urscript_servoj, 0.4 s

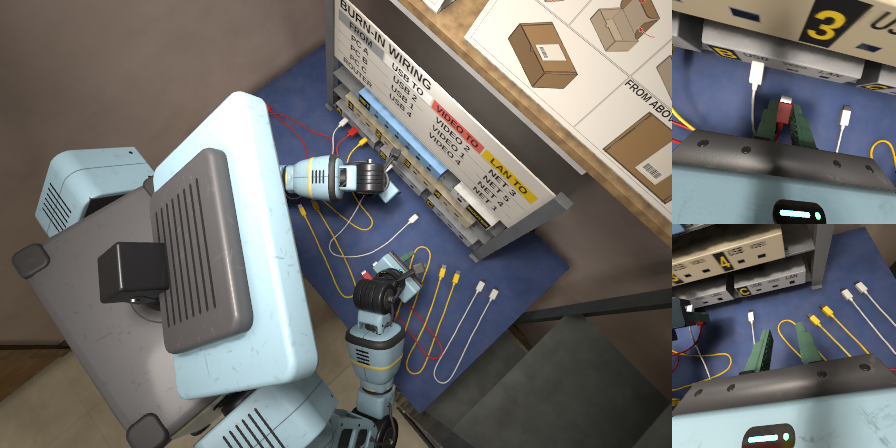R joints 24 32 -35 130 1 -83 45, 454 -203 144, 76 -1 -65, 1 -100 2, 33. L joints 53 -1 -47 70 11 -83 43, 572 15 56, 43 -1 -90, -2 -100 -1, 19. Torso joints 502. Base. Camera 168 -220 1166, 19 21 -96, 76 -65 0
servoj([0.4242, 0.5672, -0.6026, 2.2653, 0.0160, -1.4468, 0.7835]) # right
rq_move(179) # right
servoj([0.9324, -0.0248, -0.8123, 1.2258, 0.1984, -1.4444, 0.7458]) # left
rq_move(211) # left
set_torso([0.502])
set_base([0.000, 0.000, 0.0000])

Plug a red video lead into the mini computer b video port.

servoj([0.4233, 0.5685, -0.6014, 2.2647, 0.0180, -1.4438, 0.7834]) # right
servoj([0.9553, -0.0571, -0.8096, 1.1547, 0.1889, -1.4160, 0.7592]) # left
rq_move(255) # left
set_base([0.000, 0.000, -0.0002])
